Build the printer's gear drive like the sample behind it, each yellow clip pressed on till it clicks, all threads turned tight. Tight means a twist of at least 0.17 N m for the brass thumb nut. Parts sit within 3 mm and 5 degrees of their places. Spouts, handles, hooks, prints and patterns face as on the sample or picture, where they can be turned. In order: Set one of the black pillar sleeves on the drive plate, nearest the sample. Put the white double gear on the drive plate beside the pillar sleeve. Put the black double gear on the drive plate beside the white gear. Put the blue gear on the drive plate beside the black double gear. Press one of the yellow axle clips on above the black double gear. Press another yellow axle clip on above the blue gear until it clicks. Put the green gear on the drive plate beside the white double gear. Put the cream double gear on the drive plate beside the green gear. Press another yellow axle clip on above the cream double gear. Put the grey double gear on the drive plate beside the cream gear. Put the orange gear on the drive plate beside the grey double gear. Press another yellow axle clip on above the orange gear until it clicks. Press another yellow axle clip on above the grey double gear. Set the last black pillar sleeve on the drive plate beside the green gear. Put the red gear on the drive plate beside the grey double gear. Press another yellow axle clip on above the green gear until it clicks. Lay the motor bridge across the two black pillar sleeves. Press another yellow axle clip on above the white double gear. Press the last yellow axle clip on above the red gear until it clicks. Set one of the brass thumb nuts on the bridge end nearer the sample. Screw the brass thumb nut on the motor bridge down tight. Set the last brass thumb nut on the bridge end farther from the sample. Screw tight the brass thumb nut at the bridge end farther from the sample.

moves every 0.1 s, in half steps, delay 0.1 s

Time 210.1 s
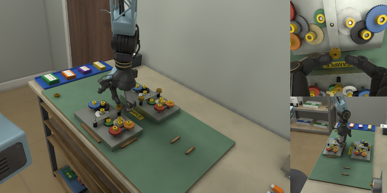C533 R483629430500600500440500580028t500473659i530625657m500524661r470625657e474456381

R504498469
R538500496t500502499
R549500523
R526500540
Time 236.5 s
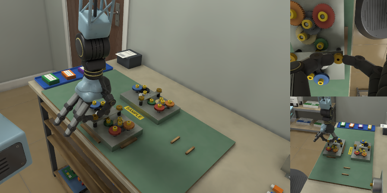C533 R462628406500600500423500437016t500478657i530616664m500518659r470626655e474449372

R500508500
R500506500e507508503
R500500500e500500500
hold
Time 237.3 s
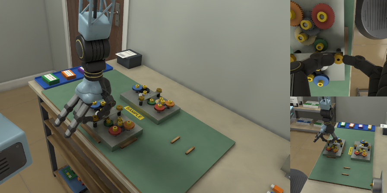C533 R462629406500600500423500437016t500479656i530616664m500518659r470626655e473449373

Ri500502498m500491496
Rt500502499i500501499m500495498
Rt500499500i500500501m500499500
Rm500501500
Rt500499500i500499501
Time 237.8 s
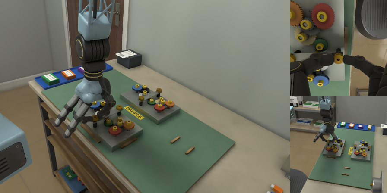C533 R462629406500600500423500437017t500478656i530617663m500519660r470626655e473449373

Rt500499500m500501500
Rt500498500m500501500
Rt500497500m500502500
Rm500502499
Ri500501499
R506502494t500500501i500505496m500501500r500499501
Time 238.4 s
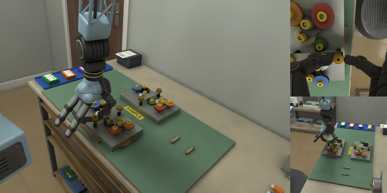C533 R462629406500600500423500437024t500475656i530616664m500522659r470626655e473449373

R513504487m500501501
R519502490t500500501
R518500502i500505495r500499501
R496500527i500504496
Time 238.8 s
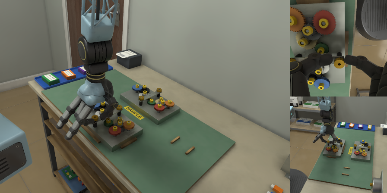C533 R465629404500600500423500437025t500475657i530621661m500523660r470625656e474449372

R470500541i500504496
R455500527
R465500494
R498500461
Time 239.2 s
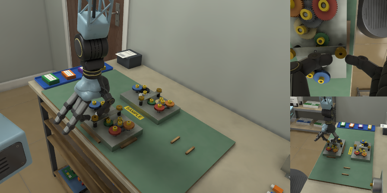C533 R460630409500600500423500437026t500475657i530620661m500524660r470625657e473450375

R527500454
R542500473t500501500
R533500502t500503500
R503500537t500502500
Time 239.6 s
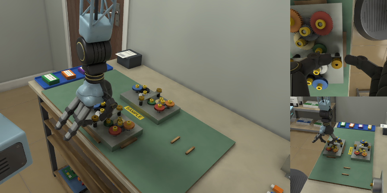C533 R464629403500600500423500437027t500473658i530620661m500523660r470625657e473449373

R471500548t500501500
R457500526
R467500493
R499500462
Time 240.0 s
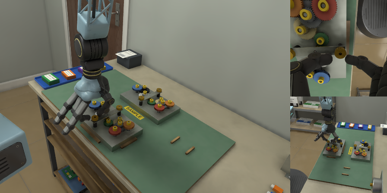C533 R460630409500600500423500437026t500475658i530620661m500524660r470625657e473450375

R527498454
R542500473
R534500504
R503500537t500502499
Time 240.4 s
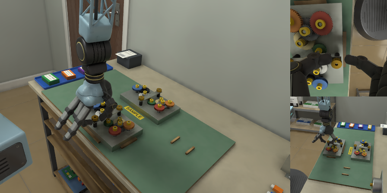C533 R465629403500600500423500437027t500474658i530620661m500523660r470625657e473449373

R471500548
R457500526
R467500493
R498500461
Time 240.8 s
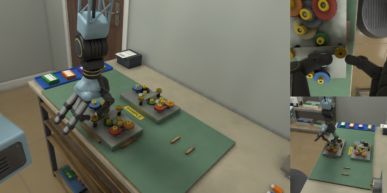C533 R460630409500600500423500437026t500475658i530620661m500524660r470625657e473450375

R527500454
R542500473
R535500503
R503498537
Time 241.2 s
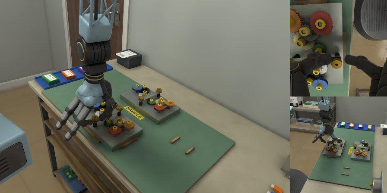C533 R465629403500600500423500437027t500474658i530620661m500523660r470625657e473449373

R471500548
R457500526
R465500494
R498500461
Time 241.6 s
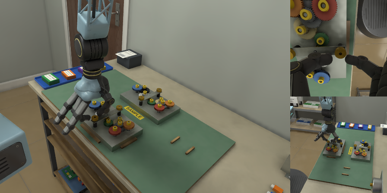C533 R460630409500600500423500437026t500475658i530620661m500524660r470625657e473450375

R529500452
R542500473
R534500504
R503500537
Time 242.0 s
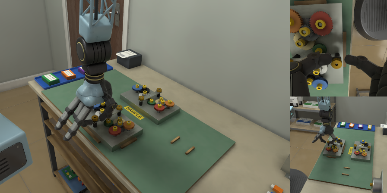C533 R465629403500600500423500437026t500474658i530620661m500523660r470625657e472449373

R471500548
R457500526
R465500494
R498500461
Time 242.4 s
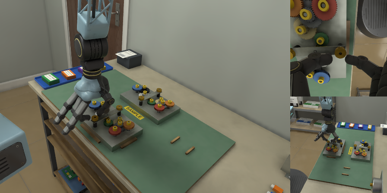C533 R460630409500600500423500437026t500475658i530620661m500524660r470625657e473450375

R529498452
R542500473
R534500504
R503500537
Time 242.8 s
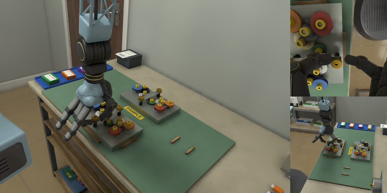C533 R464629403500600500423500437027t500473658i530620661m500523660r470625657e472449373

R471500548
R457500526
R465500494
R498500461
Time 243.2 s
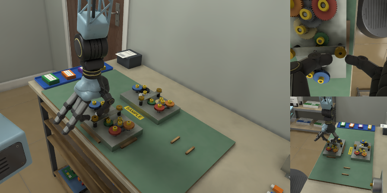C533 R459630409500600500423500437026t500475658i530620661m500524660r470625657e472450375

R529500452
R542500473
R535500503
R503500537
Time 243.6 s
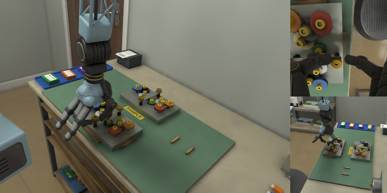C533 R464629403500600500423500436027t500474658i530620661m500523660r470625657e472449373

R471500548
R457500526
R467500493
R498500461
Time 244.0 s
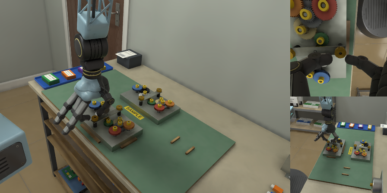C533 R460630409500600500423500437026t500475658i530620661m500524660r470625657e472450375

R529498452
R542500473
R534500504
R501500538
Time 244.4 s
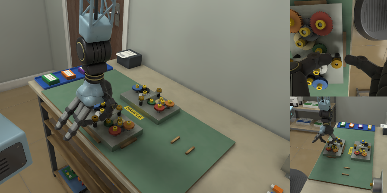C533 R465629403500600500423500436026t500474658i530620661m500523660r470625657e472449373

R471500548
R457500526
R467500493e473494518
R499500462e489490495
